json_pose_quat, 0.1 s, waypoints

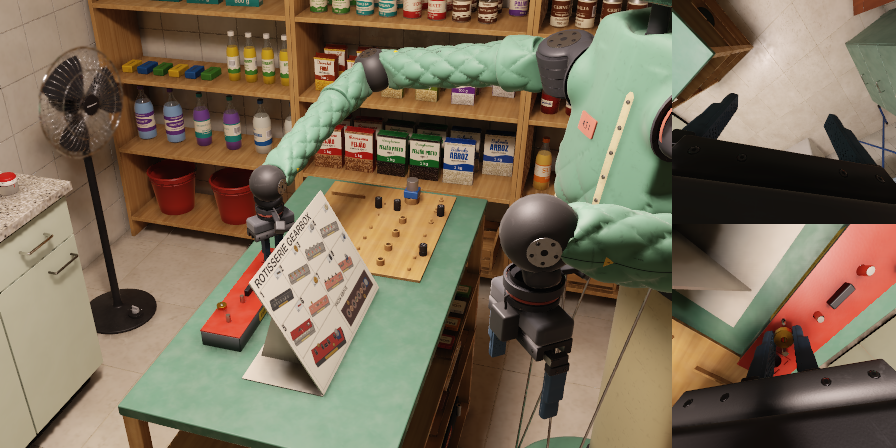R 779 -383 108, 0 0 -100, 97 25 0, 22. L 694 581 486, 0 0 -100, 0 100 0, 110. Base. Camera 1138 1199 1135, -27 -82 -50, -94 33 -3
{"right": {"position": [0.779, -0.383, 0.108], "rotation": [0.002, 0.612, 0.791, 0.000], "gripper": 0.022}, "left": {"position": [0.694, 0.581, 0.486], "rotation": [0.001, 0.000, -1.000, 0.001], "gripper": 0.110}, "base": [0.000, 0.000, 0.000]}

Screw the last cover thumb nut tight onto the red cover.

{"right": {"position": [0.779, -0.383, 0.093], "gripper": 0.000}, "left": {"rotation": [0.000, 0.000, -1.000, 0.000]}, "base": [0.000, 0.000, 0.001]}
